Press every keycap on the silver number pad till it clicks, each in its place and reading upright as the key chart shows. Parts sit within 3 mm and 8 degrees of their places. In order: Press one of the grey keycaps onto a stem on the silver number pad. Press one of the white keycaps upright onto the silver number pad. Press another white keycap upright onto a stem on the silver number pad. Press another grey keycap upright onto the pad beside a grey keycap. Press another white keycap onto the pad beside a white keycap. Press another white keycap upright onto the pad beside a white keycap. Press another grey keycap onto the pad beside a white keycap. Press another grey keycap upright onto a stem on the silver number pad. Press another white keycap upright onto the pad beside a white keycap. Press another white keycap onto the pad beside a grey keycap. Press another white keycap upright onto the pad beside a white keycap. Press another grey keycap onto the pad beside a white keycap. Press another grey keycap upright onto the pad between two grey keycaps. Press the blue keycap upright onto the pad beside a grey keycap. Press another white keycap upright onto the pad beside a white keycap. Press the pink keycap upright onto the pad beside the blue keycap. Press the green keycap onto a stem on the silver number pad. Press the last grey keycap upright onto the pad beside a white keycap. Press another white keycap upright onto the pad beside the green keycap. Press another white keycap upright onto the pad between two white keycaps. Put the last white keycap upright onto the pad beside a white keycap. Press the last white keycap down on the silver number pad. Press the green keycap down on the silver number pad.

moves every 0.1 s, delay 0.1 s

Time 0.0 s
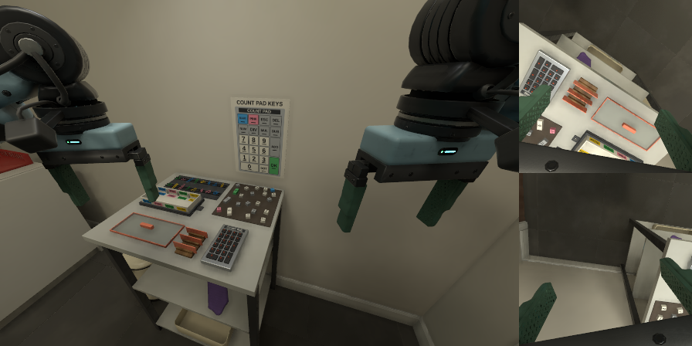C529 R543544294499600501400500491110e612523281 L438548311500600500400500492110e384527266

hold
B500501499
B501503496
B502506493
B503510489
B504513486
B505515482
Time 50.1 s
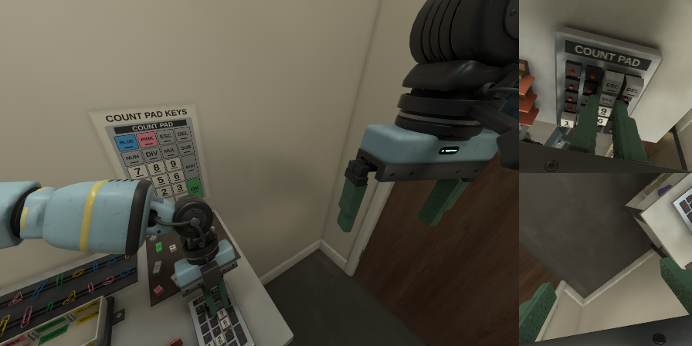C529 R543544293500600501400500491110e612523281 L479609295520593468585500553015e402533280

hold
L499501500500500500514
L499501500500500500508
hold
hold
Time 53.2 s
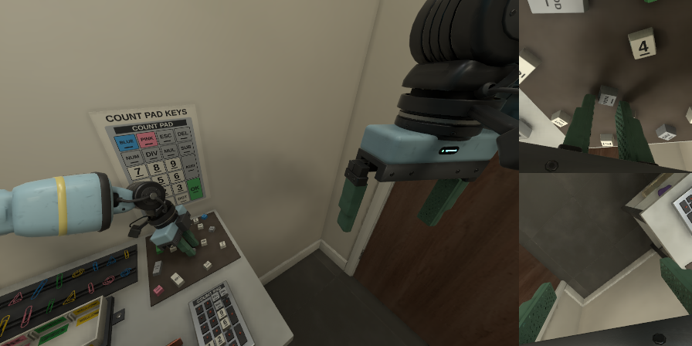C529 R543544293500600501400500491110e612523281 L452613335538593501497500600023e390536274

hold
hold
L500497500
L500492500
L501489498500506500500
L502488495500515500500
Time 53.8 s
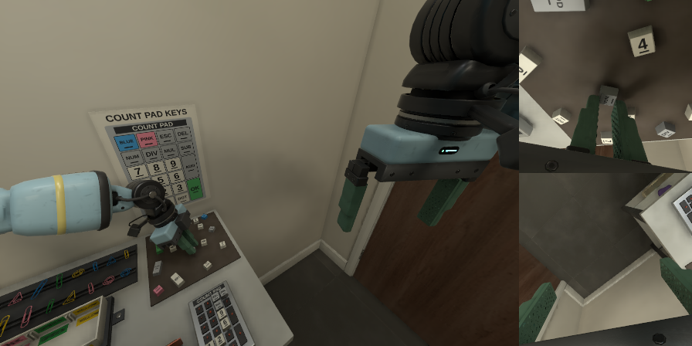C529 R543544293500600500400500491110e612523280 L452612335538593501497500600015e390535274

L504489490500524500500
L507490484500531500500
L509491478500535500500
L510492474500539500500
L511493471499543501500e513497507
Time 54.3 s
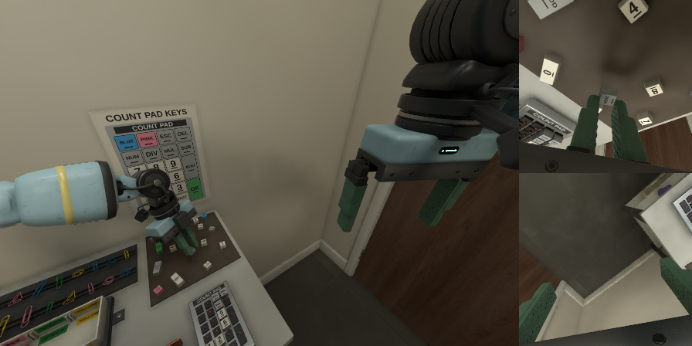C529 R543544293500600501400500491110e612523280 L455606328534593484543500590015e392535275

L511494469499545501500e515495508
L512494467499547500500e515493507
L512495467500548500500
L512497467500548500500
L511499469499547500500
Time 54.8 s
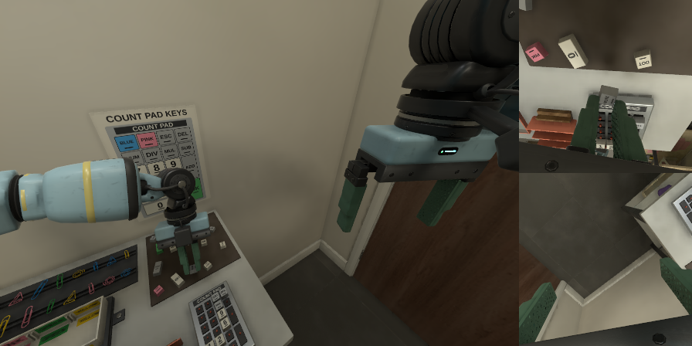C529 R543544294500600501400500491110e612523281 L461603311509593464597500526015e400533279

L510500471499545500500
L510501473500544500500
L509501477500541500500e516493505
L508503481499537500500
L506505486499532500500
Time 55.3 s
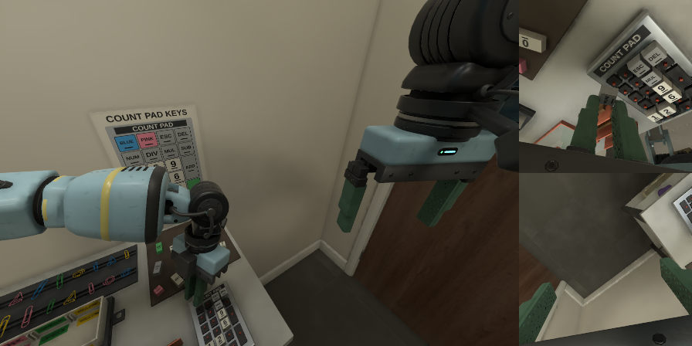C529 R543544294500600500400500491110e612523281 L466603296479593469583500445015e409531283

L504506491500527500500
L502505495500518500500
L501503498500508500500
hold
hold
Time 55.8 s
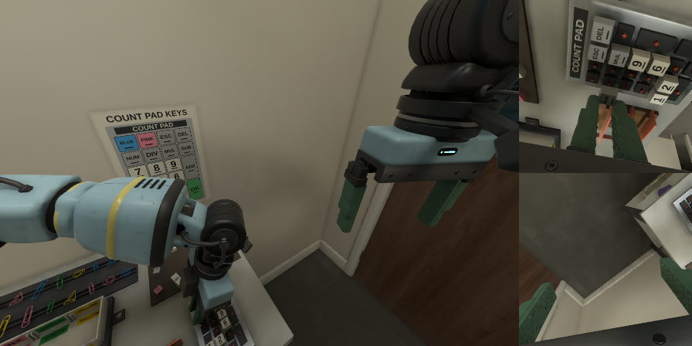C529 R543544294500600501400500491110e612523281 L468605291468593480553500415015e413531285

L500504500
L500508500
L500508500
L500506500
L500505500
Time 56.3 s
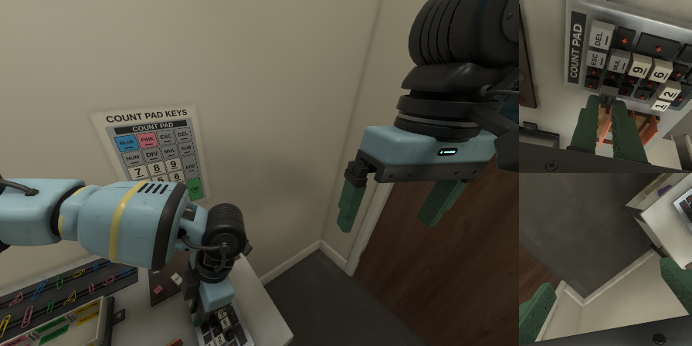C529 R543544294500600501400500491110e612523281 L468608291468593480554500416015e413533285

L500505500
hold
hold
L500501500500500500508
hold
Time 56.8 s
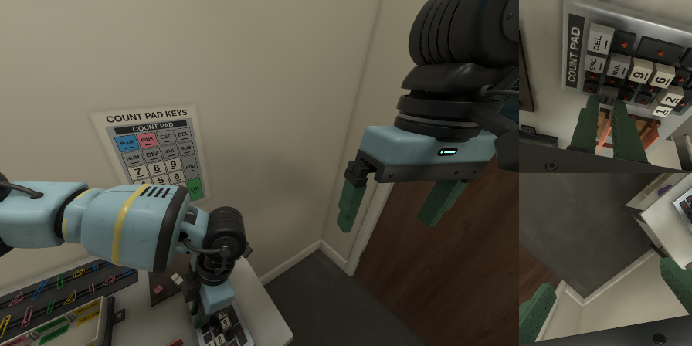C529 R543544294500600501400500491110e612523281 L468610291468593480554500416015e414534285

hold
hold
L500499500
L500495500
L498490502500499500500
L489487511500493500500
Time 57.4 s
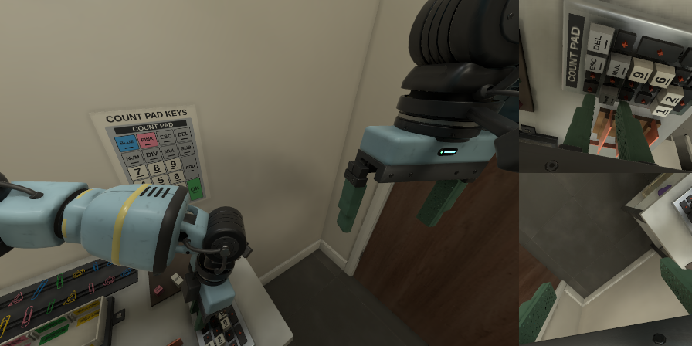C529 R543544294500600501400500491110e612523281 L468609291468593480554500416023e414534285

L477488521500487500500
L464493533500482500500
L457500541500480500500e477504491
L461510537500481500500e485508495
L472517527500485500500
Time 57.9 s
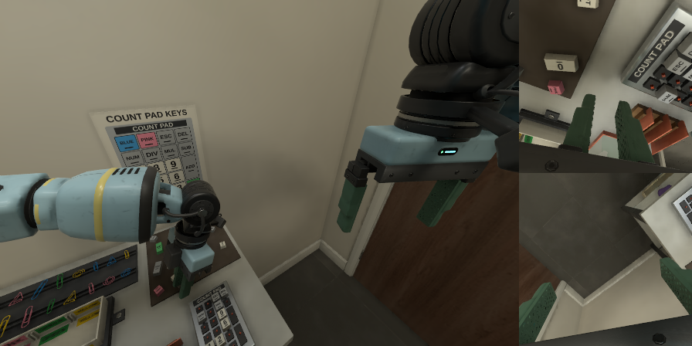C529 R543544293499600501400500491110e612523281 L454604305475593473573500432023e404533281

L485513514500491500500
L495505504
hold
hold
hold
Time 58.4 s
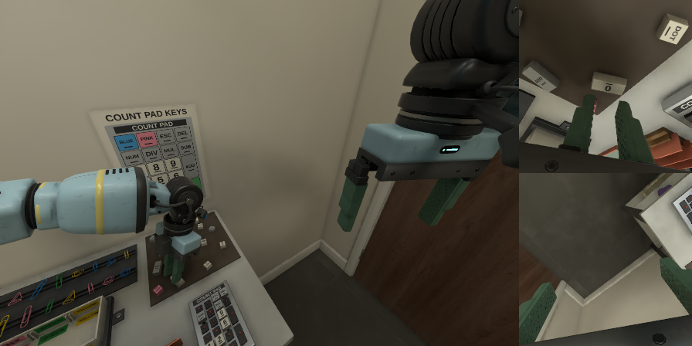C529 R543543293499600501400500491110e611523280 L446609312479593469583499444023e401536280

L500502501500500501519
L501504502501501501500
L501506501
L501508500
L500508500
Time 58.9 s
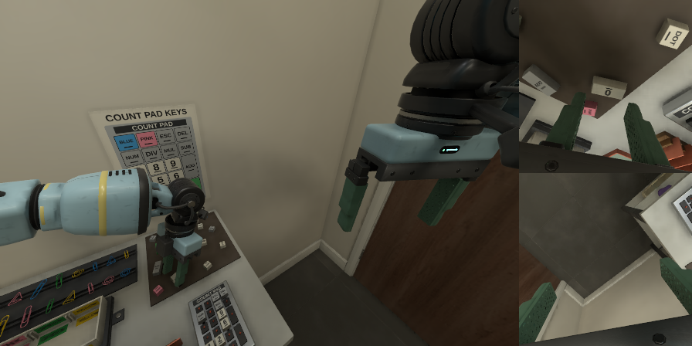C529 R543543293500600501400500491110e611523280 L446610312478593470582501443042e402536281

L500507500
L500504500
L500502500
hold
hold
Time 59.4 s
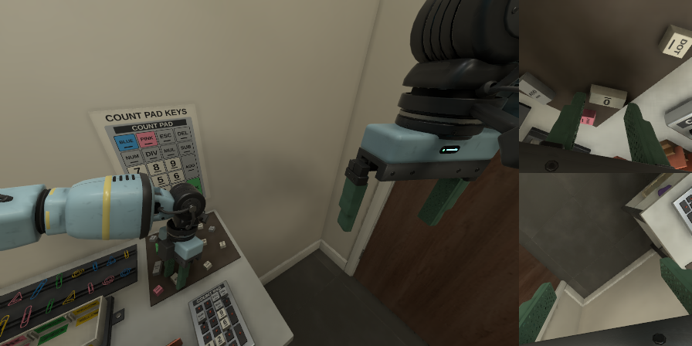C529 R543543293500600501400500491110e611523280 L446613312478593470582501443042e402538281

L500500500500500500489
hold
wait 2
L500499500
L500494500
L501489499499501499500
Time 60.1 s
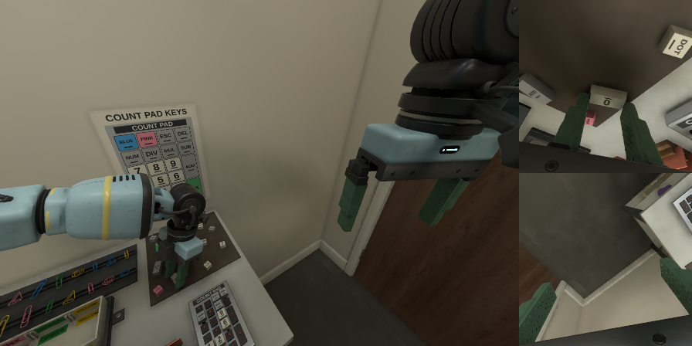C529 R543543293500600501400500491110e611523280 L446613312478593470582501443034e402538281

L503487497499510499500
L507487493500520500500
L513487487500529500500
L520488480500535500500e511485502
L525490475500540500500
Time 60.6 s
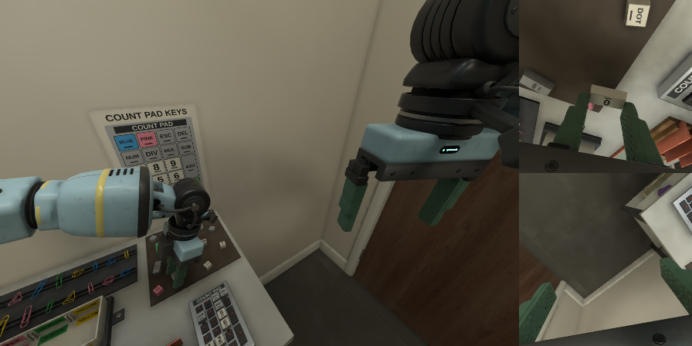C529 R543543293500600500400500491110e612523280 L449607309471593476564500423034e403534281

L529491472500543500500
L532493470499545500500
L533495469499546500500
L533498469500545500500e524489505
L533499470500544500500
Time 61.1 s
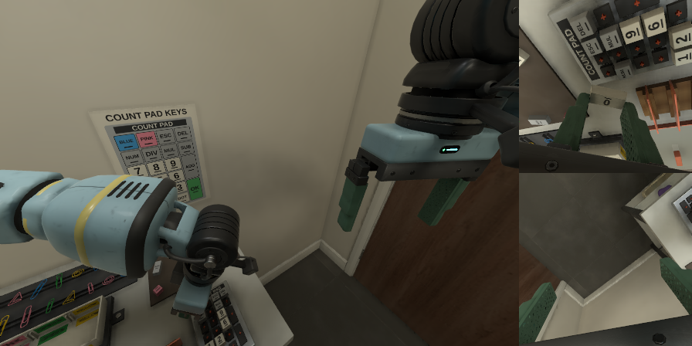C529 R543543293500600500400500491110e611523280 L465602293463593505487500401034e412528283

L530501474499541500500
L525504478499537500500
L518507484500531500500
L512507490500525500500
L507505495499514499500
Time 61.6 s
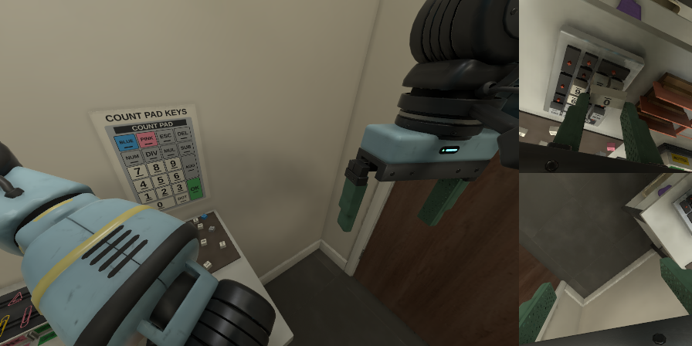C529 R543543293500600500400500491110e611523281 L479604280475593529423500436034e423526286

hold
L500500500500500500500
hold
hold
L499504499
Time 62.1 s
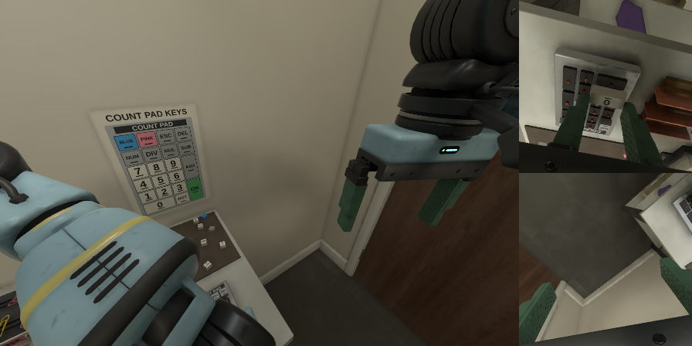C529 R543543293500600501400500491110e611523280 L481605279480593531416500446034e424526286

L498508498501500500500
L499509499
L500507500
L500505500
L500504500
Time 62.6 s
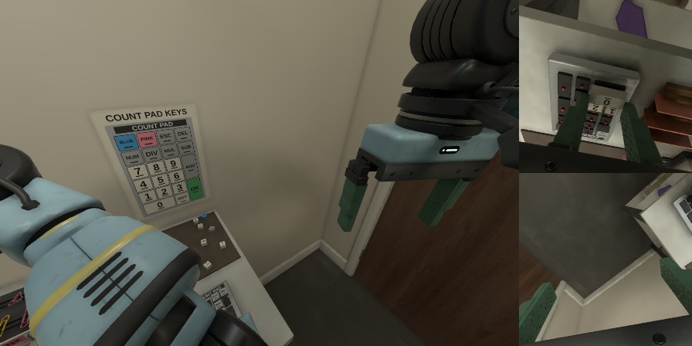C529 R543543293500600501400500491110e612523280 L481608278480593532416500446034e425529287

L500503500
Le501498500
hold
hold
L500501500500500500514
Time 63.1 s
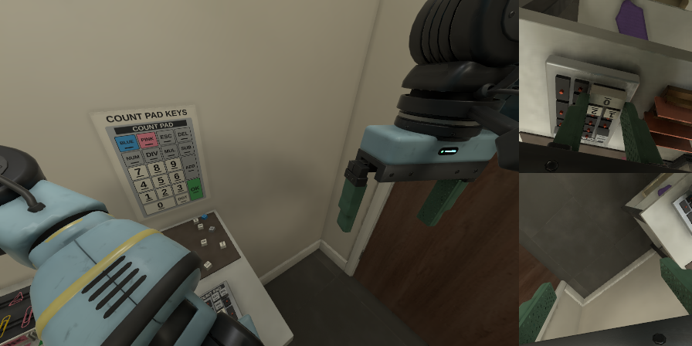C529 R543544294500600501400500491110e612523281 L481610279480593532416500446034e425529287

L500501500500500500508
hold
hold
hold
hold
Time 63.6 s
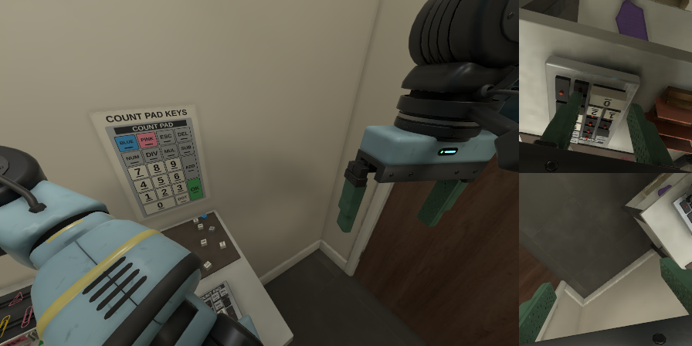C529 R543544294500600501400500491110e612523281 L481610279480593532416500446048e425529287

L500499500
L500495500
L500491501
L498490509500501500500
L497490520500502500500
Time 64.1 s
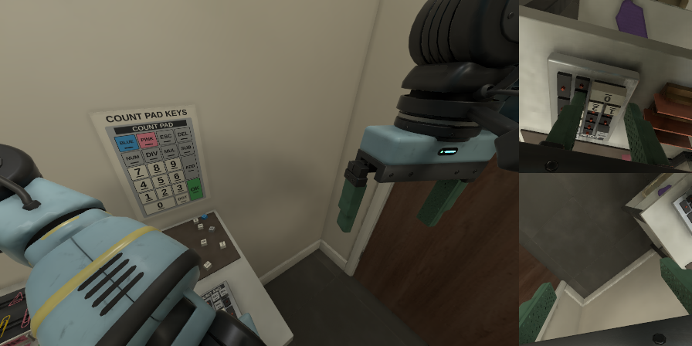C529 R543544294500600501400500491110e612523281 L481608279480593532416500446042e425528286

L494492535500503500500
L492494549500504500500
L490496561500504500500e480499494
L489498567500504500500
L488500569500504500500
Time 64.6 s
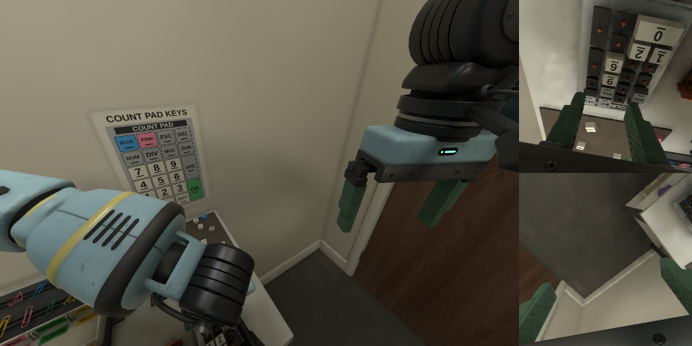C529 R543544293500600501400500491110e612523281 L478604300482593533413500451042e415526284

L488503569500504500500
L489505564501504500500
L491507555501504500500
L494510541501503500500
L497512526501502500500
